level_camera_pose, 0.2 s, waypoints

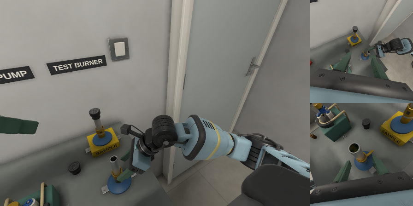R -108 447 276, -64 76 -6, -5 4 100, 63. L -233 153 169, 14 74 65, 98 0 -21, 59. Base. Camera 536, 0 55 83, 100 0 0
R473612319436576494495504600063 L442538292514574565598500479059 B500500500

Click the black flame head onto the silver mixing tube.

R475595322434573482504528596063 L442538292514574565598500478059
